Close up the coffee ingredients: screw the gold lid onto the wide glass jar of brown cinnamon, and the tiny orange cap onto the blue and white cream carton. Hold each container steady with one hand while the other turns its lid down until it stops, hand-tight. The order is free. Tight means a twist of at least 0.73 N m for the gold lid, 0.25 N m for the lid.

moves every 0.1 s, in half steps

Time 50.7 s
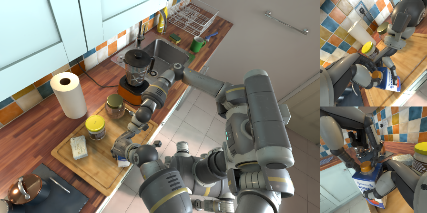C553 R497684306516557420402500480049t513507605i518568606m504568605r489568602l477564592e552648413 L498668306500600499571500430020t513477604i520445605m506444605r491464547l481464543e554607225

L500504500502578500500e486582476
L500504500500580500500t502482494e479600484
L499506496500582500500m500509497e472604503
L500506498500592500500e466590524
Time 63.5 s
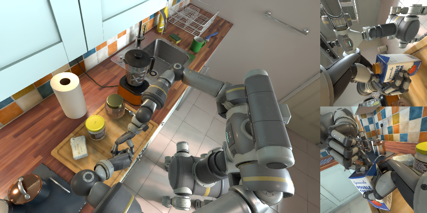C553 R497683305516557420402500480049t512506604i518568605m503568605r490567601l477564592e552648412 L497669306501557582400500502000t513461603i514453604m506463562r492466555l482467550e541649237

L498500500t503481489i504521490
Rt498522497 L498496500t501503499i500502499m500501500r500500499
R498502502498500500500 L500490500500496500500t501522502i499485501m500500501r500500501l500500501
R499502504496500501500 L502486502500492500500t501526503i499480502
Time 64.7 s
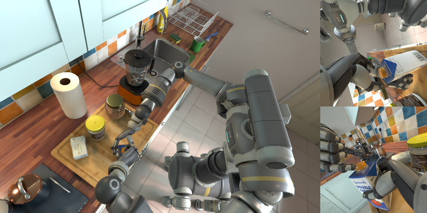C553 R497684309517539409402497480049t512506605i518568605m503568605r490567601l477564592e554647415 L498666309465558574410500457026t513487604i513434605m506463562r492466555l482467550e551650221

R497508507490500500500 L503508506500478500500
R499508506492500499500 L501508504500484500500
R499506504494500499500 L500512502500488500500
L500514502500492500500
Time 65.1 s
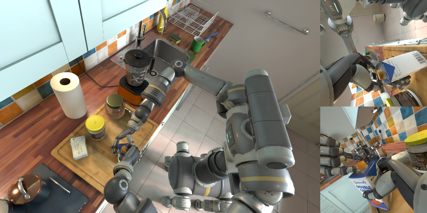C553 R497684310517533407402496480049t512507605i518568605m504568605r490568601l477564592e553644415 L498668309456557569416500446026t513487604i513434605m506463562r492466555l482467550e554650218

R498506502 L498514500
L498512500
R498506502
hold
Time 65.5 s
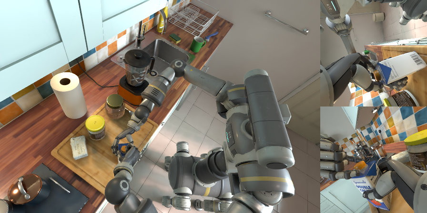C553 R497684310517533407402496480049t513507605i518568605m504568605r490568601l477564592e553644414 L498670309456557569416500446026t513487604i513434605m506463562r492466555l482467550e554651217

Rt500521498r500498500l500499500
hold
Lt500498500i500501500
L498502498t500495500i500504500
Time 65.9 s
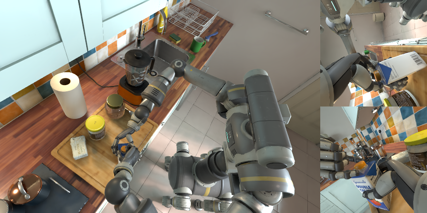C553 R496684310517533407402496480049t513507605i518568605m504568605r490568602l477564592e553644414 L498670309456557569416500446025t513487604i513434606m506463562r492466555l482467550e554651217

L497502496t500494500i500505500
Li500505500
Lt500496500i500506500
L498500498t500496500i500506500
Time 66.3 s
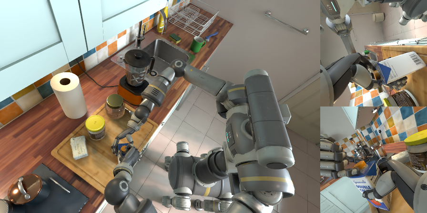C553 R497684310517533407402496480049t513507605i518568605m504568605r490568602l477564592e553644414 L498670309456557569416500446016t513481604i513441606m506463562r492466555l482467550e554651217

Lt500496500i500506500
L496502499500504500500t500496500i500506500
L496502499500510500500t501489497i502512496
L494502499500518500500t503472489i505529487m500500498r500500498l500500498
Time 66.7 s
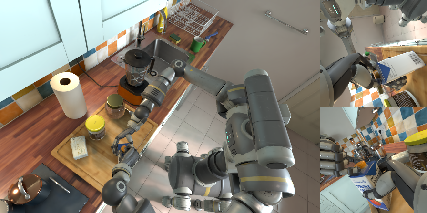C553 R496684310517533407402496480049t513507605i518569605m504568605r490568602l477564592e553644414 L498670308459557571413500450012t513478604i513444606m506463562r492466555l482467550e554652218

L494504499500526500500t506458476i509541473m500500497l501500498e477498529
L494504499500530500500t506457475i509542472r500500497
L494502501500530500500t506457474i510543470m500500497l501499498
L496502501500528500500t505459476m500500497r500500498
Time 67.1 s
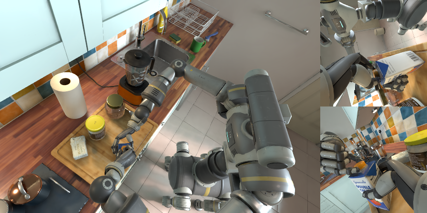C553 R497684310517533407402496480049t513507605i518568605m504568605r490568602l477564592e553643414 L497670308475557578405500470009t514474603i512442605m506463559r492466552l483467547e549652225

L496502501500526500500t505461476r500500498l500500498
L498502500500516498500t505461477i511546469m500500497r500500498l500500498
L498502502500506498500
Lm500500497r500500498l500500498
